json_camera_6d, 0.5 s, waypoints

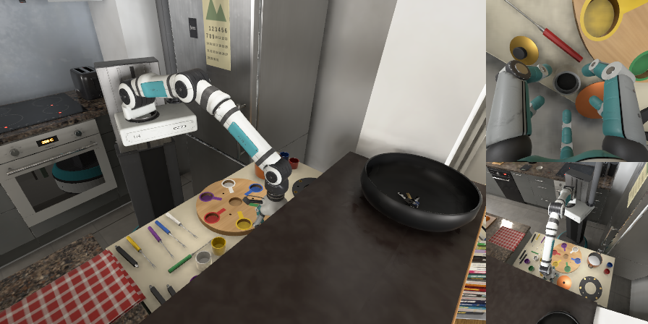R 108 239 964, 0 83 55, 88 -26 40, 85, tips 0 -51 146, 48 -16 146, 30 41 146, -30 41 146, -48 -16 146. Base. Camera 809, 0 -83 -55
{"arm": {"position": [0.108, 0.239, 0.964], "rotation": [-0.477, -0.487, 0.732, 0.879, -0.260, 0.401], "gripper": 0.085, "thumb": [0.000, -0.051, 0.146], "index": [0.048, -0.016, 0.146], "middle": [0.030, 0.041, 0.146], "ring": [-0.030, 0.041, 0.146], "little": [-0.048, -0.016, 0.146]}, "base": [0.000, 0.000, 0.000]}

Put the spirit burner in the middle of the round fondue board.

{"arm": {"position": [0.108, 0.256, 0.974], "rotation": [-0.485, -0.485, 0.728, 0.874, -0.263, 0.407], "gripper": 0.067, "thumb": [0.000, -0.040, 0.146], "index": [0.038, -0.012, 0.146], "middle": [0.023, 0.033, 0.146], "ring": [-0.023, 0.032, 0.146], "little": [-0.038, -0.012, 0.146]}, "base": [0.000, 0.000, 0.000]}
